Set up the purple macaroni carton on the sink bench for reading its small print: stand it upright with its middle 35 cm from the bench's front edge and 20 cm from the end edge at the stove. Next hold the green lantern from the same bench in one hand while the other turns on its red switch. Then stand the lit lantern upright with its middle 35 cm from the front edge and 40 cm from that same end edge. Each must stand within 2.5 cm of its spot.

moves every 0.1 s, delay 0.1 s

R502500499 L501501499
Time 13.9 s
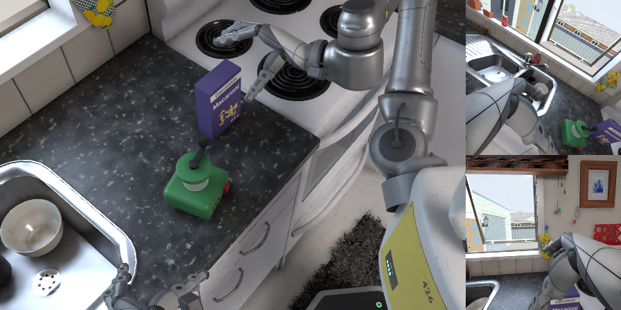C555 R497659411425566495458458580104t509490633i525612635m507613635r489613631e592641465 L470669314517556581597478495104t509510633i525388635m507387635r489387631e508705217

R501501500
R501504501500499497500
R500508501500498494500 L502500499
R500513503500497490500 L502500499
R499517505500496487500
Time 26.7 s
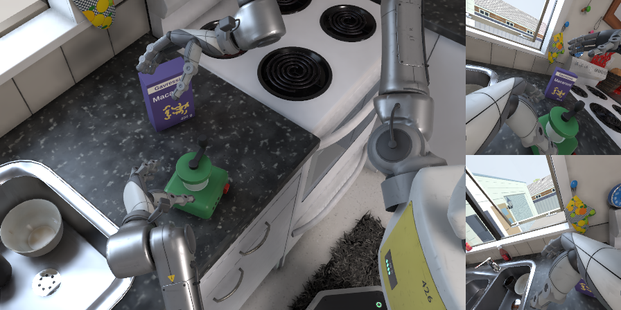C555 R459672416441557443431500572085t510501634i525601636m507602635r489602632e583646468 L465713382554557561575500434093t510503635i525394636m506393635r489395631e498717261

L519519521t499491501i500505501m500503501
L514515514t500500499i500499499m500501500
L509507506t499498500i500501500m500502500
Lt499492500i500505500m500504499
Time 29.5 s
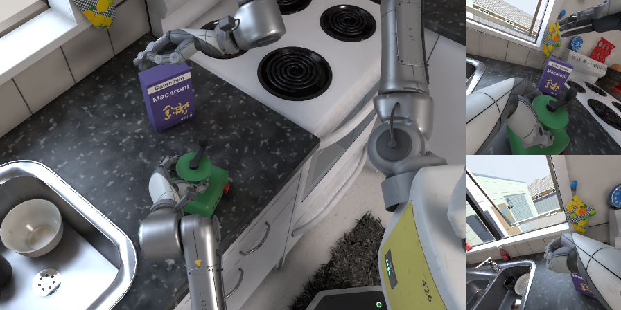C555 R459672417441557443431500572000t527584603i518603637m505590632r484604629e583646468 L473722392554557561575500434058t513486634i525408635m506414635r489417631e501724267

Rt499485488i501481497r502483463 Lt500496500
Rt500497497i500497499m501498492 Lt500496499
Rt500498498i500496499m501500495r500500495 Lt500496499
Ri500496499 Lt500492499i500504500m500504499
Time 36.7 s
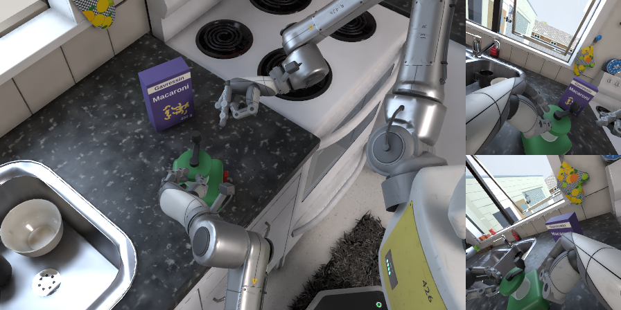C555 R490711421452544424416501554000t523548587i519551634m507547580r489543571e598635460 L474711383518556581598501478017t516466634i525433636m507433635r489432631e501724257

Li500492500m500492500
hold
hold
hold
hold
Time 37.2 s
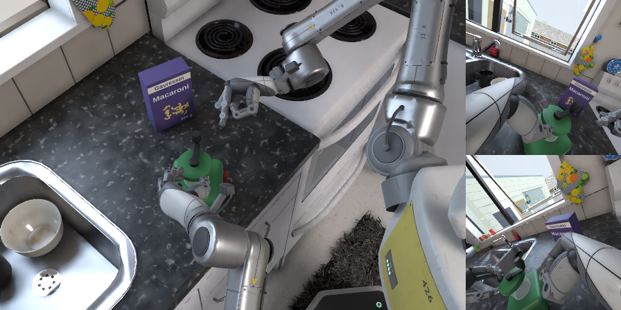C555 R490711421452544424416501554000t523548587i519551634m507547580r489543571e598635460 L474711383518556581598501478035t514475634i525423636m507424635r489423631e501724257

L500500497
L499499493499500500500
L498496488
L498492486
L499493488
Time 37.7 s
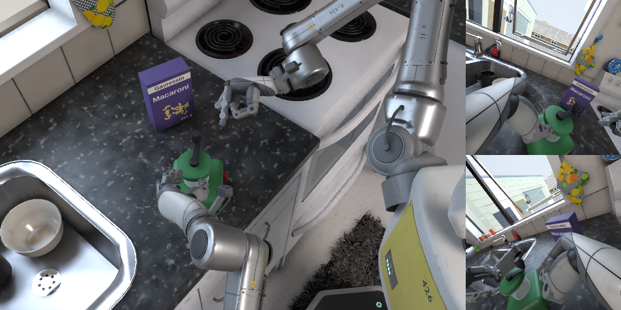C555 R490711421452544424416501554000t523548587i519551634m507547580r489543571e598635460 L473710380518557580598500478035t514475634i525423636m507424635r489423631e501723255

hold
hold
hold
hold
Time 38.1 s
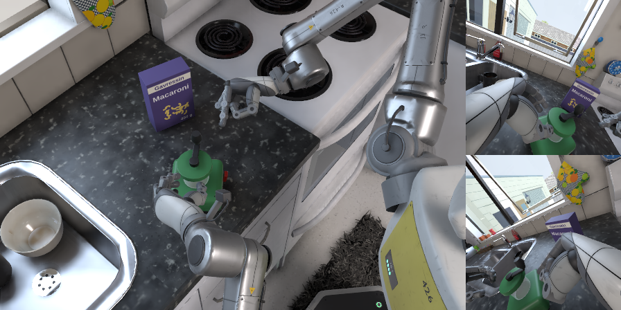C555 R490711421452544424416501554000t523548587i519551634m507547580r489543571e598635460 L472709377518557580598500478035t514475634i525423636m507424635r489423631e501722252

L492500497500508500500t500501500m500499500r500499500
L484499495500515500500t499504500i500496500m500496500r500495500
L479497493500517499500t499508500i500493500m500492500r500492500
L481496493500515500500t498510500i500490500m500490500r500490500
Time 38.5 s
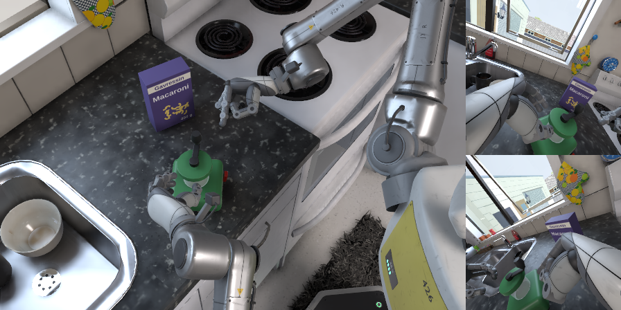C555 R490711421452544424416501554000t523548587i519551634m507547580r489543571e598635460 L469709377527558577595500467038t514476634i525422636m507422635r489422631e500718250

L489496496501509500500t498511500i500489500m500490500r500490500e494476496
Lt498511500i500489500m500490500r500490500
L500500498t498510500i500490500m500490500r500489500
Lt498510500i500490500m500489500r500489500
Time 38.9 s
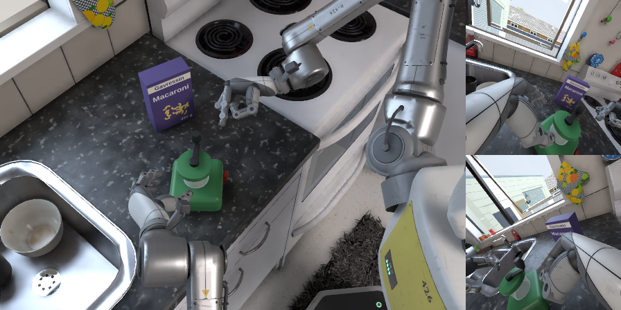C555 R490711421452544424416501554000t523548587i519551634m507547580r489543571e598635460 L464707375538557573589500454064t512489634i525409636m507409635r489408631e497709247

Lt498510500i500490500m500489500r500489500
Lt498511500i500490500m500489500r500490500
Lt499509499m500491500r500492500
Lt499507499i500493499m500493500r500493500
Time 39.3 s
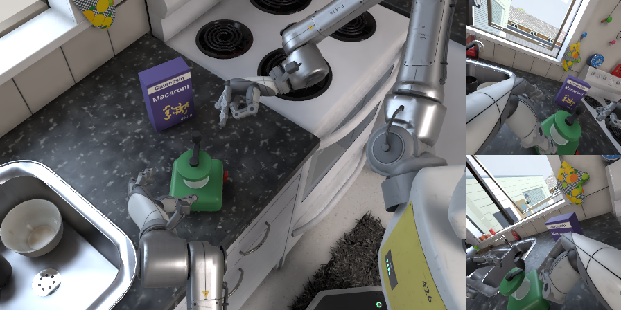C555 R490711421452544424416501554000t523548587i519551634m507547580r489543571e598635460 L464707375538557573589500454093t510503634i525394636m507395636r489394631e498709246

hold
hold
hold
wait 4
L508511513t501496501i500502501m500501500r500501500
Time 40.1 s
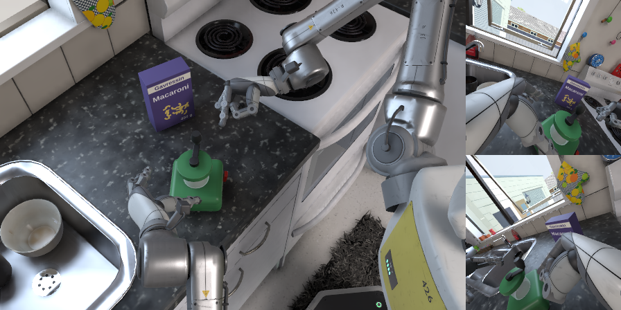C555 R490711421452544424416501554000t523548587i519551634m507547580r489543571e598635460 L464707375538557573589500454104t509510633i525387635m507388636r489387632e498709247

L515521526t501493501i500505501m500505500r500505500
L519525531
L518524530i500504500m500504500r500504500
L515521525t500499500i500501500m499500500r500504500
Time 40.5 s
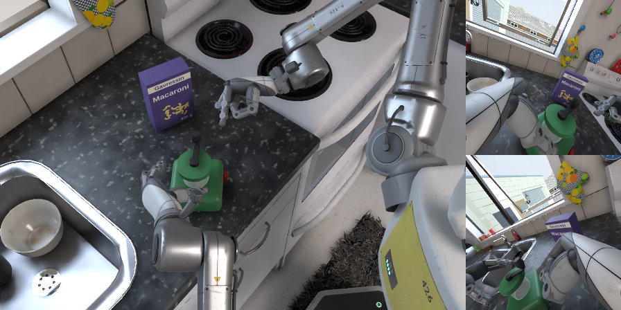C555 R490711421452544424416501554000t523548587i519551634m507547580r489543571e598635460 L470715386538557573589499454095t510503634i525393636m507392636r489392631e498715254

L512517519t500491501i500504501m500502500r500503500
L508509510t500500499i500501500m500502500
Lt500497500i500502500
Lt500490501i500506501m500504500
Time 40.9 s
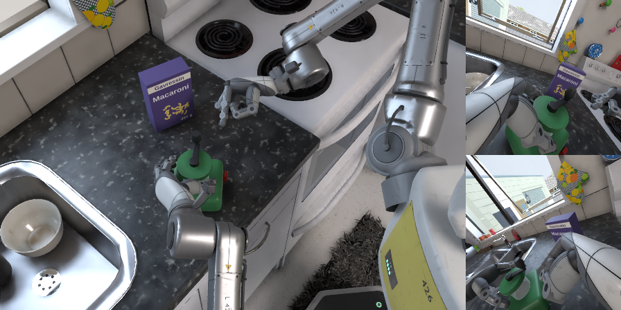C555 R490711421452544424416501554000t523548587i519551634m507547580r489543571e598635460 L473721393538557573589500454088t510500634i525396636m506394636r489395631e500721262

Lt500503500i500499499m500501500
Lt500503499r500501500
Lt500502499i500500499m500503500r500504500
Li500504500m500505500r500505500
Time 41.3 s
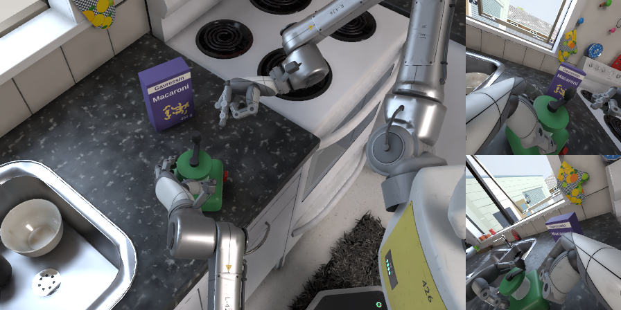C555 R490711421452544424416501554000t523548587i519551634m507547580r489543571e598635460 L473721393538557573589500454087t510499634i525396635m506396636r489396631e500721262

Lt501496500i500505500r500505500
Lt501496500i500505500m500505500r500505500
Lt501496500i500505500m500505500r500505500
Lt501496500i500505500m500505500r500505500
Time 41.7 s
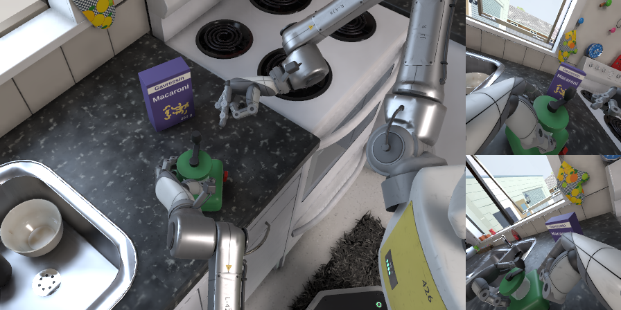C555 R490711421452544424416501554000t523548587i519551634m507547580r489543571e598635460 L473721393538557573589500454075t511494634i525403635m506403636r489402631e500721262

Lt501496500i500505500m500505500r500505500
Lt501496500i500505500m500505500r500505500
Lt501496500i500499500m500505500r500505500
Lt501496500i500499500m500505500r500505500
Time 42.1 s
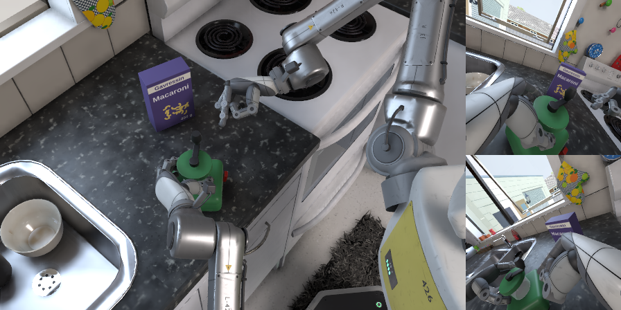C555 R490711421452544424416501554000t523548587i519551634m507547580r489543571e598635460 L473721393538557573589500454065t512489634i525407635m506409636r489409631e500721262

Lt501496500m500505500r500505500
Lt501496500m500505500r500505500
Lt501496500m500506500r499505500
Lt500495500i500503500m500502499r499501500
